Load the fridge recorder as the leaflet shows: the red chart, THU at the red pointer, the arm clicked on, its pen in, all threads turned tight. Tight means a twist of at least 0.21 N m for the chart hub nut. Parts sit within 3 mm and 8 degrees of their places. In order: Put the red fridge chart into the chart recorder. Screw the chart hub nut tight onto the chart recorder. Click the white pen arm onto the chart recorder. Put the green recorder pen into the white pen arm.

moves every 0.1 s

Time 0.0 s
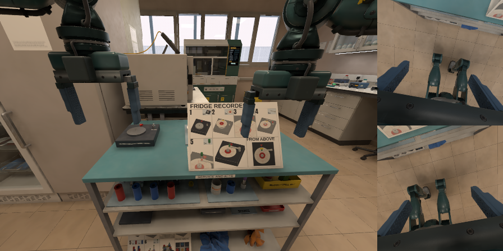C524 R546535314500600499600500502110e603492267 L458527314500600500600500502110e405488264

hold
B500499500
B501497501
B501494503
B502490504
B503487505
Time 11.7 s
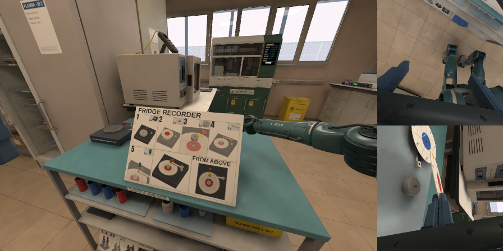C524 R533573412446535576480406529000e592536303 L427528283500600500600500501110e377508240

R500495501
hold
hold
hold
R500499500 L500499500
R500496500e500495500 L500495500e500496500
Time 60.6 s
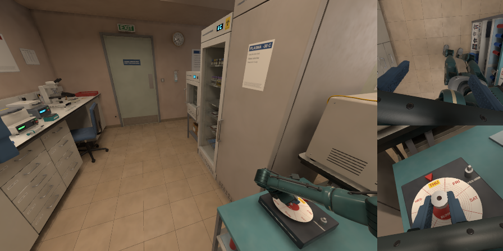C524 R621638352580560503504500400027e607571290 L427527283500600500600500501110e377507240

R501506499
R501507499499500499500
R500506499
R500506500
R500505500
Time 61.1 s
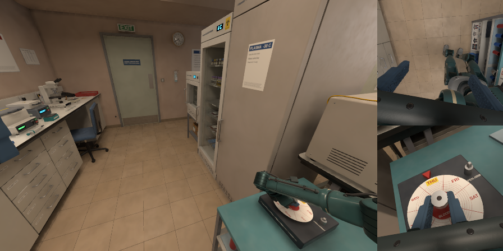C524 R621642351580560503504499400027e605573290 L427527283500600500600500501110e378507240

R500504500
R500504500
R500504500
hold
R500501500
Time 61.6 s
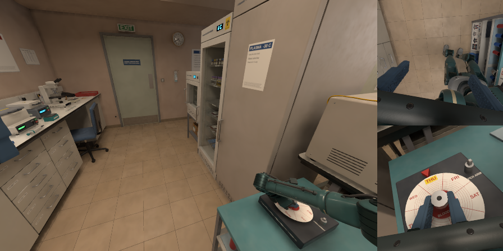C524 R621643351580560503504499400027e604574290 L427527283500600500600500501110e377507240

hold
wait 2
R500501500
R500502500
R499503500
R500503500
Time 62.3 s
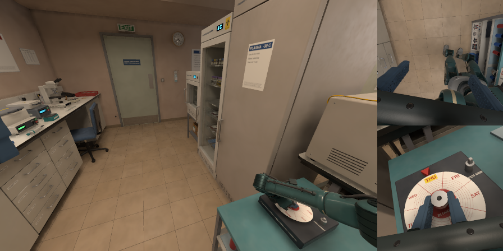C524 R621644351580560503504499400027e604574290 L427527283500600500600500501110e377507240

hold
hold
hold
R500500500
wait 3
R500501500500500500517
hold
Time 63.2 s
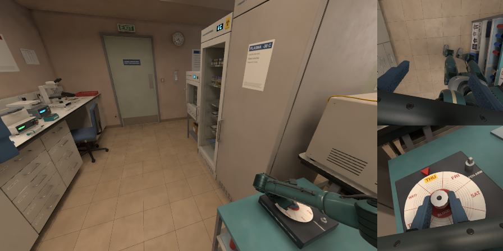C524 R621645352580560503504499400035e604574290 L427527283500600500600500501110e378507240

R500501499
hold
hold
hold
R500500501500500502500
R500500501500500507500
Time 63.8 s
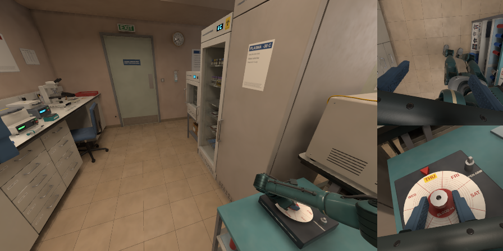C524 R621645351579562503504499400044e604574290 L427527283500600500600500501110e378507240

R500500500500500513500
R499500500499500521500
R499501500499500527500
R498501500499500532500
R498501500499500534500
